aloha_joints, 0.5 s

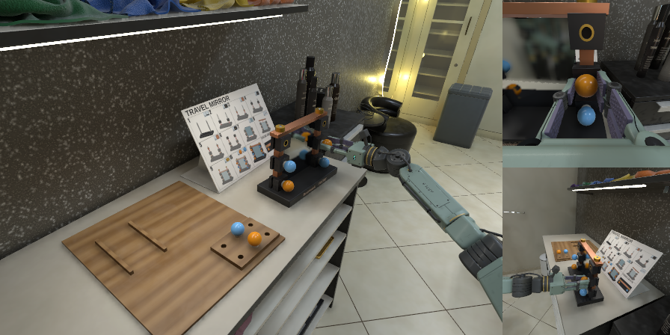R joints 83 71 -59 55 -63 34 -60, 811 -607 127, 99 -13 -9, -13 -99 0, 35. Torso joints 617. Base. Camera 445 393 625, 50 -71 -50, -81 -58 1
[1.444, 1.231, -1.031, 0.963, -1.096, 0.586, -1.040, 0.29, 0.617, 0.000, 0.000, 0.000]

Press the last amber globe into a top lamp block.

[1.451, 1.229, -1.036, 0.975, -1.099, 0.582, -1.032, 0.40, 0.617, 0.000, 0.000, 0.000]
